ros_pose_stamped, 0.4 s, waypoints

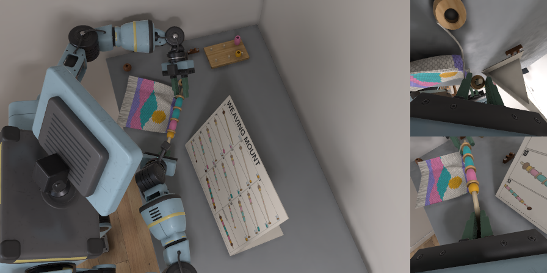R 425 191 45, 28 65 -71, 92 -39 0, 10. L 515 403 65, -1 -80 -60, 78 -38 49, 30. Base. Camera 407 -418 1440, 11 42 -90, 98 -18 3
right_pose: {position: {x: 0.4249, y: 0.1910, z: 0.0445}, orientation: {x: -0.769, y: -0.512, z: -0.320, w: 0.211}}
right_gripper: {position: 0.0095}
left_pose: {position: {x: 0.5146, y: 0.4031, z: 0.0654}, orientation: {x: 0.808, y: 0.386, z: -0.197, w: 0.399}}
left_gripper: {position: 0.0303}
base: {forward: 0.0000, left: 0.0000, turn_left: 0.000}

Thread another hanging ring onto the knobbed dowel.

right_pose: {position: {x: 0.4250, y: 0.1909, z: 0.0448}, orientation: {x: -0.772, y: -0.508, z: -0.320, w: 0.211}}
right_gripper: {position: 0.0000}
left_pose: {position: {x: 0.5146, y: 0.4031, z: 0.0655}, orientation: {x: 0.807, y: 0.389, z: -0.195, w: 0.400}}
left_gripper: {position: 0.0453}
base: {forward: 0.0002, left: 0.0000, turn_left: 0.000}
